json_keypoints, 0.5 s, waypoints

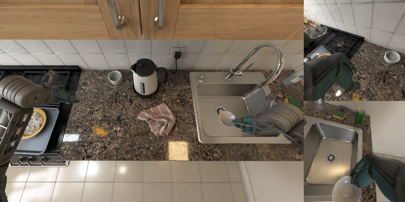R 391 -390 1069, 27 43 -86, -27 -82 -50, 0, tips 14 39 124, 23 51 125, 4 51 125, -10 43 55. L 414 382 1137, 5 -41 -91, -44 -83 35, 28, tips 15 -25 125, 21 -68 125, 4 -68 125, -12 -69 121. Base. Head 5 67. Camera 218 5 1657, 39 3 -92, 9 -100 0
{"right": {"points": [359.1, -441.6, 1172.2, 394.0, -381.6, 1073.8, 388.6, -398.1, 1063.9], "thumb": [13.7, 39.4, 123.7], "index": [23.1, 51.3, 124.6], "middle": [3.6, 50.5, 124.9], "ring": [-10.0, 43.1, 55.2]}, "left": {"points": [407.7, 431.0, 1246.8, 403.7, 362.2, 1145.8, 424.6, 401.9, 1129.2], "thumb": [14.8, -25.3, 124.6], "index": [20.7, -68.4, 125.0], "middle": [3.7, -67.9, 125.3], "ring": [-12.5, -68.6, 121.2]}, "base": [0.0, 0.0, 0.000], "head": [0.088, 1.169]}

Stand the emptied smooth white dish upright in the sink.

{"right": {"points": [359.1, -440.4, 1172.5, 393.9, -380.7, 1073.9, 388.3, -397.1, 1064.0], "thumb": [14.7, 62.4, 113.7], "index": [20.5, 40.3, 119.6], "middle": [4.9, 40.1, 119.1], "ring": [-9.9, 42.2, 56.1]}, "left": {"points": [408.3, 430.4, 1247.7, 404.3, 361.4, 1146.7, 425.4, 401.4, 1130.0], "thumb": [14.6, -24.7, 124.3], "index": [21.7, -67.7, 125.0], "middle": [3.6, -67.8, 125.2], "ring": [-12.6, -68.4, 121.4]}, "base": [4.7, -62.4, 0.014], "head": [0.090, 1.169]}
